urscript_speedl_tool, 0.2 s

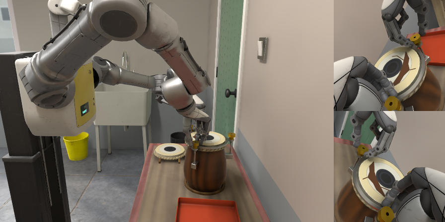R 98 356 819, 0 100 0, 75 0 66, 25, tips 15 31 134, 26 72 136, 7 72 135, -11 46 62. L 106 357 991, 0 100 0, -69 0 73, 20, tips 16 -32 134, 26 -69 135, 7 -69 135, -11 -46 60. Base. Camera 595, 0 28 96, 100 1 0

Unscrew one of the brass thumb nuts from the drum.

speedl(in_tool([-0.020, -0.005, -0.002, 0.00, -0.02, -0.20]), a=5) # right
rq_move(180) # right
set_thumb([-0.006, -0.018, 0.001]) # right
set_index([0.001, 0.016, 0.001]) # right
set_middle([0.000, 0.014, 0.000]) # right
set_ring([0.000, 0.000, 0.000]) # right
speedl(in_tool([0.000, 0.000, 0.000, 0.00, 0.00, 0.00]), a=5) # left
rq_move(242) # left
set_thumb([0.000, 0.000, 0.000]) # left
set_index([0.000, 0.005, -0.001]) # left
set_middle([0.000, 0.000, 0.000]) # left
set_ring([0.000, 0.000, 0.000]) # left
set_base([0.000, 0.000, 0.00])
